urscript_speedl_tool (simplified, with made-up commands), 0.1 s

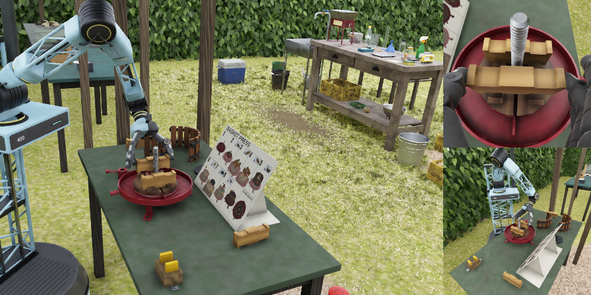R -240 737 1624, 34 65 -68, -90 1 -44, 128, tips 0 -77 177, 30 95 176, 0 74 179, -30 94 176. Base. Camera 909, 2 38 92, 100 -6 0

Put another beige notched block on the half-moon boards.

speedl(in_tool([-0.026, -0.001, 0.027, 0.00, 0.00, 0.00]), a=5)
rq_move(66)
set_thumb([0.000, 0.000, 0.000])
set_index([0.000, 0.000, 0.000])
set_middle([0.000, 0.000, 0.000])
set_ring([0.000, 0.000, 0.000])
set_base([0.000, 0.000, 0.00])
